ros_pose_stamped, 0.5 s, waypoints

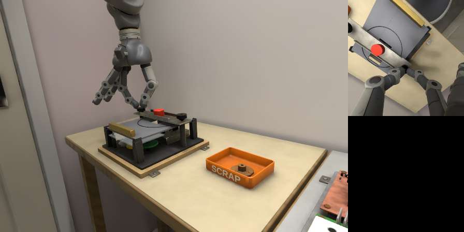R 585 67 923, -1 -4 -100, -38 92 -4, 2, tips 0 -14 177, 30 125 156, 0 11 179, -30 124 157. Camera 138 -383 1028, 79 56 -25, 57 -82 -7
pose: {position: {x: 0.5854, y: 0.0671, z: 0.9226}, orientation: {x: 0.193, y: -0.981, z: 0.020, w: 0.010}}
gripper: {position: 0.0024}
thumb: {thumb_x: 0.0000, thumb_y: -0.0143, thumb_z: 0.1766}
index: {index_x: 0.0303, index_y: 0.1253, index_z: 0.1564}
middle: {middle_x: 0.0000, middle_y: 0.0114, middle_z: 0.1789}
ring: {ring_x: -0.0303, ring_y: 0.1245, ring_z: 0.1571}

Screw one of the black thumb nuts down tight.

pose: {position: {x: 0.5894, y: 0.0668, z: 0.9207}, orientation: {x: -0.309, y: -0.951, z: 0.025, w: 0.000}}
gripper: {position: 0.0000}
thumb: {thumb_x: 0.0000, thumb_y: -0.0093, thumb_z: 0.1736}
index: {index_x: 0.0303, index_y: 0.1133, index_z: 0.1659}
middle: {middle_x: 0.0000, middle_y: 0.0034, middle_z: 0.1749}
ring: {ring_x: -0.0303, ring_y: 0.1123, ring_z: 0.1667}
